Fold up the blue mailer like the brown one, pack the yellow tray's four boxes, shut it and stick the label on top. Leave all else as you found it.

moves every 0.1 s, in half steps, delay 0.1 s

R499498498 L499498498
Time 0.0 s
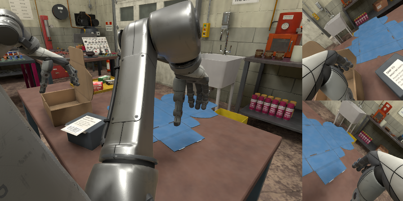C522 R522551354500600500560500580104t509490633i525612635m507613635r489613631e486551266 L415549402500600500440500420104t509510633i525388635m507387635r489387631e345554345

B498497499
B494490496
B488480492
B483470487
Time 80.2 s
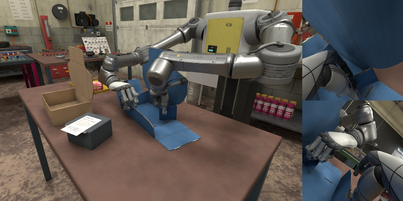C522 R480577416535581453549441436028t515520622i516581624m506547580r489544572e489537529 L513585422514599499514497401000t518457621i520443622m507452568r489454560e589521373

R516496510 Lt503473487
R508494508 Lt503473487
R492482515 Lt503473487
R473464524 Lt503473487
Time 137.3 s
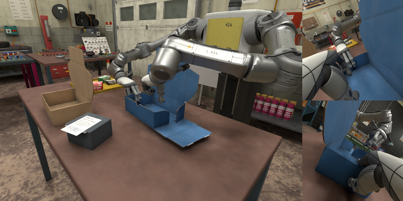C522 R479588461527591470548460422004t520557629i526577635m507577635r488546560e486535571 L504566418513595529551518416024t515477622i517421623m507453580r489457571e594525372

Rt503519488 L486530532474530512500
Rt503520488m499489496 L483550535482520508500
Rt503520488 L482576539490510506500
Rt503520488 L482590537
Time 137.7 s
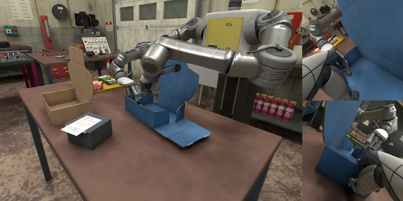C522 R479588461527591470548460422004t520557629i526577635m507577635r488546560e486535571 L500573424508599508530506405024t515477622i517421623m507453580r489457571e586524376

L486584532
L490566524
Rt503520488 L495544513
Rt503520488 L501526504
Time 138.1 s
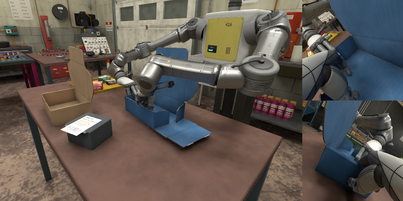C522 R479588461527591470548460422004t520557629i526577635m506577635r488546560e486535571 L497590430507600507529505404024t515477622i517421623m507453580r489457571e582533383

Rt503520488 L502520500
Rt503521487 L504520501
Rt503522486i499489498 L502520500
Rt504522486i499488498 L504522501
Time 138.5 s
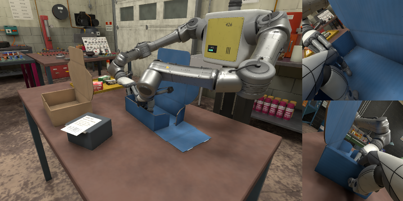C522 R479588461527592471548461422004t520557629i526578634m506576635r488547560e486534571 L497594431507600507529505404023t515476621i517421623m507453580r489457571e582536384

Rt504523485m500489496 L504522501
Rt504523485 Lt500501503i500500501
Rt504523485
Rt504523485 Lt500497502i500502500m500500499r500500499
Rt503519489i499490499m499490497 Lt500494501i501505499m500500496r500500497
Rt502514492i499494500m499494498 Lt500493501i501507499
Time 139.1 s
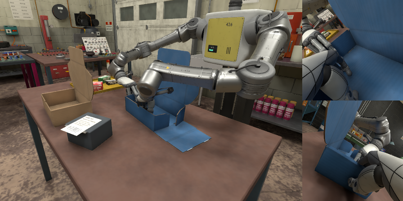C522 R479588461527592471549461422004t520557629i526577634m507576635r488547560e486534571 L496595431506600506529504404024t515477620i517421622m507453580r489457571e582536385

Rt502510495i499496500m500496498 Lt500494501m500500497r500500497
R500498502t501506497i500496500m500497499 Lt500495502m500500497r500500497
R500494500t500504498i500497500m500498499 Lt500497502i500499501m500500497r500500497
R500490500498500500500t500502499 Lt499499502i499497501m500500497r500500497
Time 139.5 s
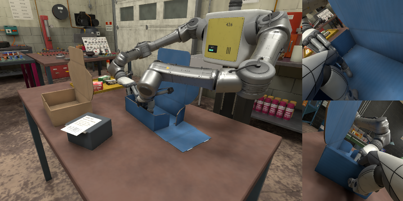C522 R479588461527592471549461422006t520556630i525579635m507577635r488547560e486534571 L497595430506600506529504404019t516475619i518428621m507453576r489457567e582536385

R500486500500500500500t500501499i500497500m500498499e494488499 Li499497502m500500497r500499498
R500484498t500502499i500498500 Lt499500503i499496502m500500499e497506505
R502484499502498500500t500501500i500499500m500498499 Lm500500501r500499501
R502486499507496504500 Lt499501503i499495502m500500503r500500503
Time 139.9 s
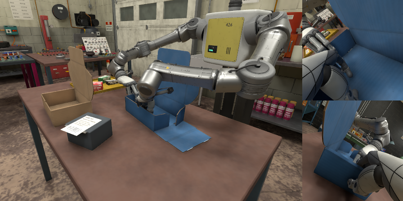C522 R479586461526592471548462421008t519554630i526578635m507578636r488547560e485532571 L496595430507600506529503404019t516475619i518428621m507453572r489456564e582535384

R500490498514496510500t500501500 L503520503m500500503
R501492496517496513500m500498500 Lm500500503r500501503
R501492496517496513500
R503492497517496513500t500501500 Lm500500502r500500502
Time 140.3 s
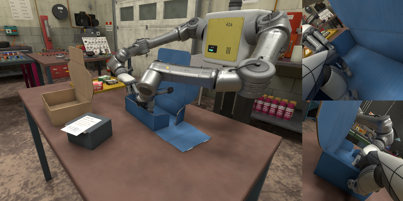C522 R479584461522595480552471420010t519553631i526579635m507579636r488546560e483527569 L496595430506600506529503404020t516476620i518427621m507453576r489456567e581535384

R503494497518496511500 Li499495502
R500496498513498507500r500500502 Lm500500502
Rt499498500i500497499m500496498 Lr500500501
Rt499499500
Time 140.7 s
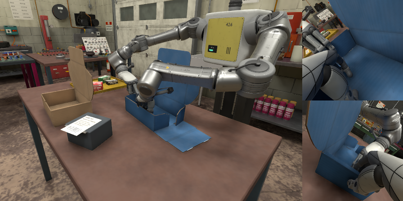C522 R479583461515598491555484418010t519553632i526579635m507579636r489546560e481522566 L496595430506600506529504404020t516475620i518427621m507453578r489456569e581535384

Rt499498501
hold
Rt499500500m500497499
Rt499501500
Rt499501499
Rt499500500
Rt499500500
Rt499500500
Rt499500500
Rt499500500
Rt499500500
Rt499500500
Rt499500500
R500504498t499500500
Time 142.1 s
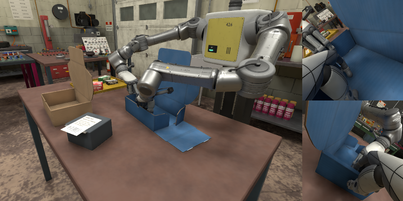C522 R479583461515599491555484418011t519551632i526578635m507578635r489546560e481522566 L496595430506600506529504404020t516475620i518426621m507453579r489456570e581535384

R502510499t499500500
R502514499502498500500t499500500
R502518500
R502520500t499500500
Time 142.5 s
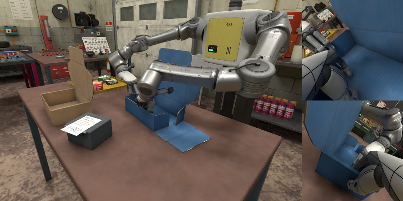C522 R479583460514599490556484419010t519551632i526577635m507577635r489546560e481523566 L496595430506600506529504404020t516476620i518426622m507453579r489456570e581535384

R502524500506500500500t499500500
R502528500t499500500
R502530500t499500500
R502532499510498501500t499500500
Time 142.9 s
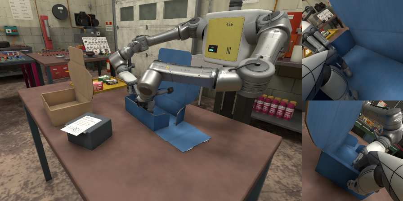C522 R479583460512599489556484418009t519551632i526577634m507576635r488546560e481523566 L496595430506600506529504404020t516476620i518426622m507453579r489456570e581535385

R502532499516498502500t499500500
R504532499518500502500
R504532499520500503500
R504534499520500501500e494492467
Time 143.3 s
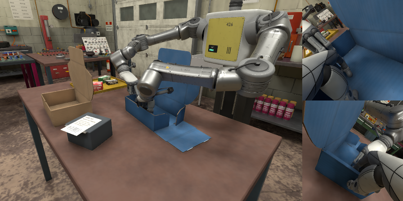C522 R479584460508599493556490418009t519551633i526576634m507576634r488545559e480522564 L496595431506600506529504404020t516476620i518426622m507453579r489456570e581535385

R504536499520500501500
R504538499520498501500
R504540499522498501500
R504542501523500500500
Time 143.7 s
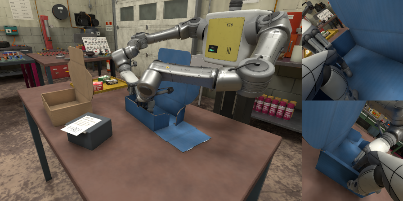C522 R479584460503600499556498417009t519551633i526576634m507576634r489544557e479518562 L496595431506600506529504404021t516476620i518426622m507453579r489456570e581535385

R504544501521500499500
R504546501521498499500
R504546501521498499500
R504546501519500497500t499501499
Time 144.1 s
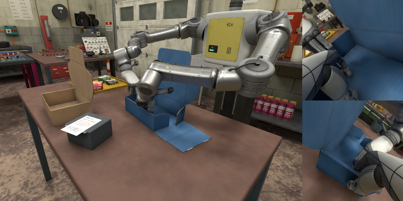C522 R479584459498600505556505417009t519551633i526576634m507575634r489544555e479517560 L496595431506600506529504404021t516476620i518426622m507453579r489456570e581535385

Rt499501499
Rt500501499
Rt500501500
Rt499501500
R503534503512498493500t499497501i500498501m500499501r500502508
R504524501509498496500t498489502i500496501m500496501r501500512
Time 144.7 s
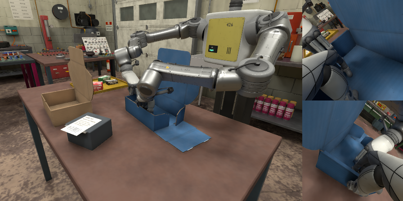C522 R479584459496600506555507417010t519550633i526576634m507575634r489544554e478516559 L496595431506600506529504404021t516476620i518426622m507453579r489456570e581535385

R502512499505500497500t497483502i500494501m500495501r501500515
R503502497502500499500t497485501i500494500m500494500r500500513
R500500498i500495500r500500508
R502498500m500496500r500500505
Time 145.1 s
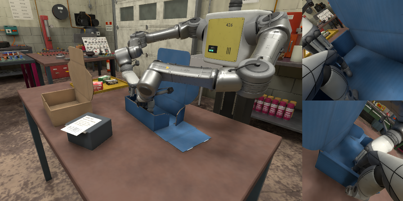C522 R479584459496600505555506417020t516536635i526571636m507572636r490543567e478516560 L496595430507600506529504404020t516475620i518425622m507453579r489456570e581535384

R502498500r500500505
R503498497i499497499m500497499r499501505
hold
Rr500501502
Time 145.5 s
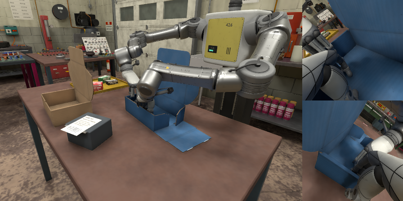C522 R479583458496600506556507417022t515532634i526570636m507570636r489543573e478516559 L496595430506600506529504404020t516475620i518425622m507453579r489456570e581535384

Rm500498499r500501501
R500500502 L503520503502500499500
Rr500501500
Rt500499500i500499500m500499499 L503518503t499501502
R502500499t499495500i500503500m500503499 L508496500502496500500i499496502
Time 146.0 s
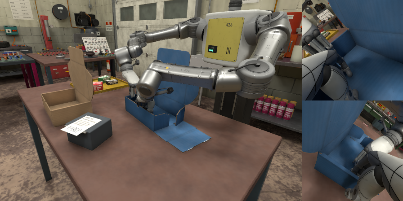C522 R479583458496600507556508417021t515532634i525569635m507569636r489544574e478516559 L496595430507600506529504404020t516475620i518425622m507453579r489456570e581535384

R503498497t499492500i500508500m500508499r500500499 L516468496502492500500t499503502i499495502m500500501r500500501
R505496497t499492500i500510500m500510499 L523430483501488502500t499504502i499496501m500500502
R507492498i500507500m500507501r500500499 L528402472500486506500i500497500
R511472499494500499500r500499498 L532394465502484509500r500500501e550452451
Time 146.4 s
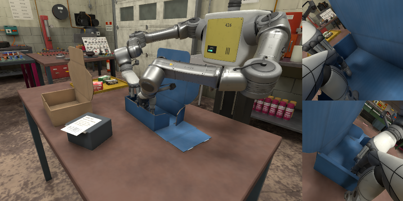C522 R479583458497600507556507417035t514525634i525576635m507576634r489545573e478515559 L498588429506600507533504406025t515478622i517420624m507453580r489456571e586533380

R510450501489498495500m500500501 L533400459502484509500t500501500
R514428501486498490500 L543420445504484507500
R519418497485498488500 L555448429505484505500
R537438474489486493500e496486483 L567474416505486503500
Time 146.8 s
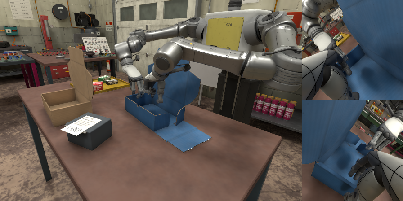C522 R481574457500600500557500417040t514523634i525579635m507579635r489544571e478513562 L505568420498600508544508410028t515480622i517419624m507453581r489456571e598524369

R555474454498474500500e495494439 L570492410505488503500
R564504442503466503500e498504411 L571504408508486502500
R560520443505466503500 L570512412506486501500
R543548459503478503500 L567534424504492501500
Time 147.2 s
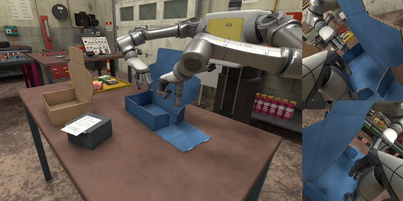C522 R491566449502600497569496427040t514523634i525579635m507579635r489544571e477511554 L519565402494599512552513416028t515480622i517419624m507453581r489456571e619521362

R526576480502490500500 L563558439502496500500
R511582497500498500500 L554576448e545520503
R504566501 L548580450
R501540502 L540572454
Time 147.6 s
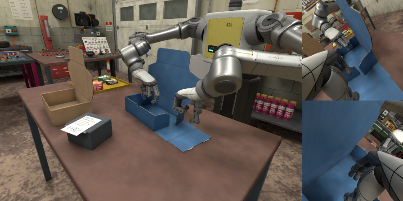C522 R497579443502600500576498435040t514523634i525579635m507579635r489544571e479518544 L532576387493599514556515419028t515480622i517419624m507453581r489456571e634523362

L532556463
L520532478
L508510494
hold
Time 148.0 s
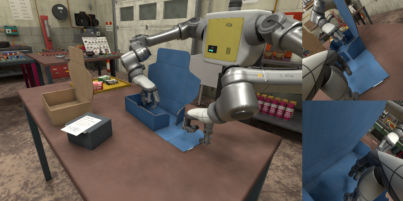C522 R498585443501600499576499435040t514523634i525579635m507579635r489544571e480521543 L539588379493599514556515419028t515480622i517419624m507453581r489456571e638527363

hold
hold
hold
R501498504
R503498505
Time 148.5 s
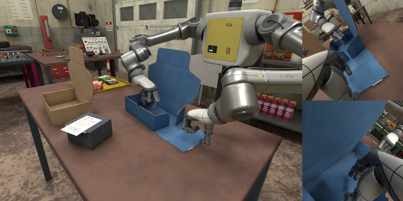C522 R497585443501600499576498435040t514523634i525579635m507579635r489544571e480521544 L539588379493599513556515419028t515480622i517419624m507453581r489456571e638527363

hold
hold
hold
R499508504 L501500502
R499518506 L501504504
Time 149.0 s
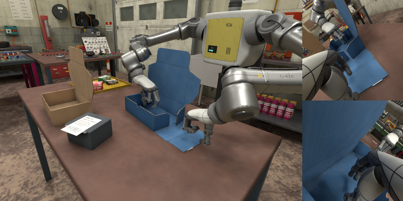C522 R498585443501600499576498435040t514523634i525579635m507579635r489544571e480521544 L539588379493599513556515418028t515480622i517419624m507453581r489456571e638527363

R500524506 L500508506498500500500
R500524506 L500508506
R499522506 L500508506498500500500
R499518504 L501510504498500501500
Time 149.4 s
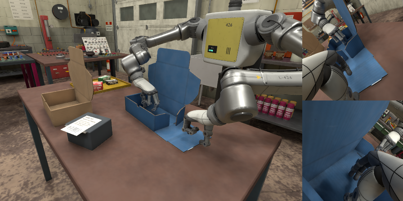C522 R497589444501600499576498435040t514523634i525579635m507579635r489544571e481524544 L539590379494599513556514418028t515480622i517419624m507453581r489456571e638528363

R501516502 L501510504
R503518503 L501510504498500500500
R501524502 L501508504
R501528502 L499508504498500500500
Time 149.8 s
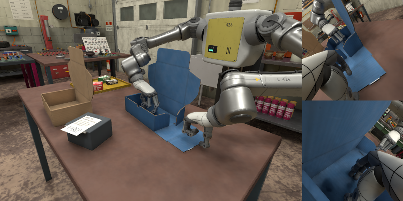C522 R497591444501600499576499435041t514522634i525579635m507579635r489544571e481525544 L539592380493599511556513418028t515480622i517419624m507453581r489456571e638529363

R501530504 L497512505
L494518509
Rt500502500 L491514510
Rm500501500 L490508514
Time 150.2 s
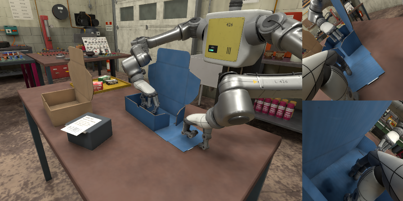C522 R497591444500600500576500435041t514521634i525578635m507578635r489544571e481525543 L539594381493599511556513418028t515480622i517419624m507453581r489456571e637530364

Rt500503500 L487506517502500500500
Rt500504500i500499500m500499500 L487504517505500503500
Rt500508499i500497500m500497499r500500498 L491496510516500510500
Rt501513498i500495499m500495499r500500497 L495486505528500519500t501494502
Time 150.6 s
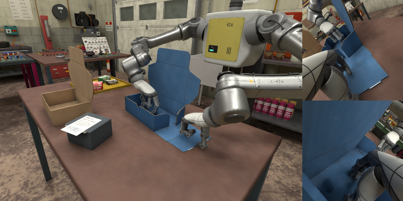C522 R497591444500600500576500435041t514521634i525578635m507578635r489544571e481525543 L537594383493599511556513418033t514484621i517419624m507453581r489456571e636531364

Rt501514498i500494499m500495499r500500497 L497474503533500523500t501492502
Rt501514498r500500497 L495464505533500523500t502489501e512522509
Rt501513499i499495500r500500497 L492458508533500523500t502487499e506522510
Rt501511499m500501500r500500497 L489456512533502523500t503484498e501526513
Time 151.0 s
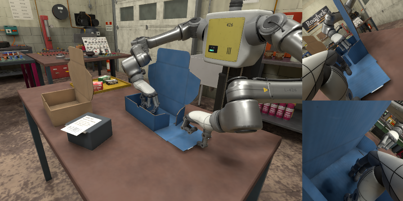C522 R497591444500600500575500434038t514522633i526578635m507573634r489544568e481525543 L537589384480593530553536424037t513489624i517418624m507453581r489456571e640535366

Rt500509499i500498500r500501497 L487458519524502518500t504481497e498520510
Rt500504500i500502501m500503501r500501497 L483462527516502510500t504481497
Rt500501501i501505501m500503501 L479466534t503482497
Rt499500501m500503501r500501499 L475472541t503484498
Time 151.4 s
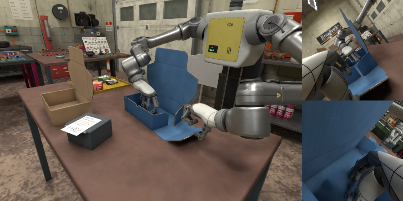C522 R497591444500600500576500435029t515527633i525571634m507574634r489544564e481525543 L535580386469584544548554431031t514483622i517418624m507453581r489456571e641537367

Rt499499501i501506501m500503501r500500501 L474478545500500500500
Rt499498501m500503501r500500503 L476484539497500497500t501496501
Rt499497501m500503501r500499504 L483488527497500497500t500502502
L494490509497500497500t499504502
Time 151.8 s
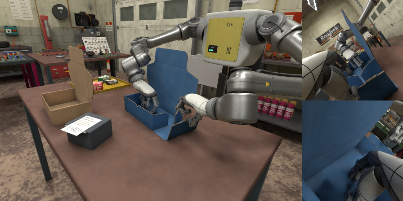C522 R497591444500600500576500435030t515528633i525573634m507575634r489545564e481525543 L530575393470585544548553430016t517468620i517418624m507453581r489456571e638536366

Rt499496501r500499503 L514488479491500496500t499506502
Ri500505501 L533490453487500493500t499508501e518464486
Rr500500502 L542524438485500488500t499508501e519468488
L542566440483500487500
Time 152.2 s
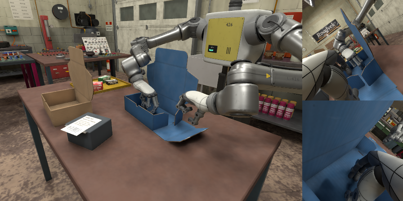C522 R497591444500600500576500435030t515528632i525572634m507575634r489544568e481525543 L532573389473588539550547427022t516474622i517418624m507453581r489456571e640531365

L527588459483500487500
Ri501506502m500504501r500500501 L514584479486500490500
L505554495491500494500
L502520500
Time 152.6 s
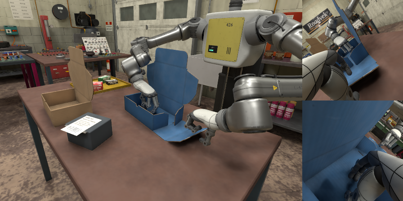C522 R497591444500600500576500435031t515527632i525572634m507575634r489544569e481525543 L539589380481594529553534423028t515479623i517418624m507453581r489456571e641533365

hold
hold
L489502510501500502500
L481506520503502503500
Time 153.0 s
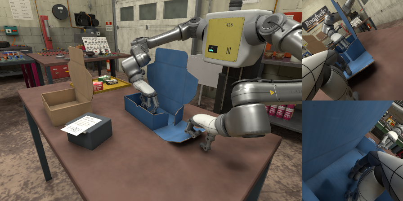C522 R497591444500600499576499435031t515527632i525572634m507576634r489544570e481525543 L540591380482595527554533422028t515479623i517418624m507453581r489456571e641534365

L477506525505502503500
L479500526507500506500
L483490527515500512500
L483482527527500517500e492530515
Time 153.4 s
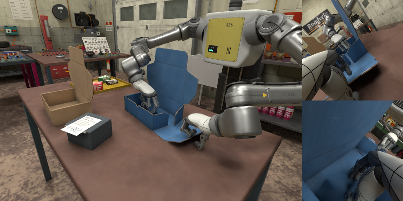C522 R497591444500600499576499435032t515527632i525572634m507576634r489544570e481525543 L535592384479593531552537423028t515479622i517418624m507453581r489456571e638537367

L483476525532500520500e492534516
L483474525532500520500
L483478525525500517500
L483482525516500510500
